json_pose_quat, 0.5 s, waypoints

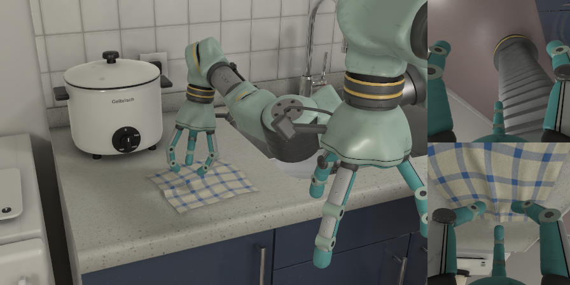R 481 -551 905, 20 4 -98, 34 93 11, 44, tips 0 -30 147, 26 15 147, -26 16 147. L 452 -22 1075, 0 0 -100, 0 -100 0, 142, tips 0 82 147, 71 -41 147, -71 -41 147. Camera 784 371 1398, -33 -85 -41, -93 37 0
{"right": {"position": [0.481, -0.551, 0.905], "rotation": [0.093, 0.176, 0.979, 0.037], "gripper": 0.044, "thumb": [0.000, -0.030, 0.147], "index": [0.026, 0.015, 0.147], "middle": [-0.026, 0.016, 0.147]}, "left": {"position": [0.452, -0.022, 1.075], "rotation": [0.001, -1.000, 0.000, 0.001], "gripper": 0.142, "thumb": [0.000, 0.082, 0.147], "index": [0.071, -0.041, 0.147], "middle": [-0.071, -0.041, 0.147]}}

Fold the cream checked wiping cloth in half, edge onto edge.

{"right": {"position": [0.544, -0.542, 0.902], "rotation": [0.012, 0.177, 0.984, 0.006], "gripper": 0.043, "index": [0.025, 0.015, 0.147], "middle": [-0.025, 0.014, 0.147]}, "left": {"rotation": [0.000, -1.000, 0.000, 0.000]}}
